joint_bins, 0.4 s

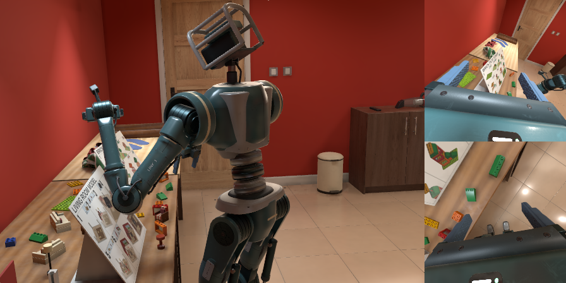R joints 44 36 -62 124 -142 101 71, 403 -123 135, 34 -1 -94, -3 -100 0, 110. L joints 10 41 32 136 -98 75 -4, 417 281 433, 80 -56 -22, -57 -82 3, 110. Torso joints 463. Base. Camera -893 1216 672, 63 -75 -22, -77 -64 -4

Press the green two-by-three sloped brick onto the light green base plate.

138 120 113 117 127 124 141 156 128 128 128 128 128 128 128 255 127 128 128 128
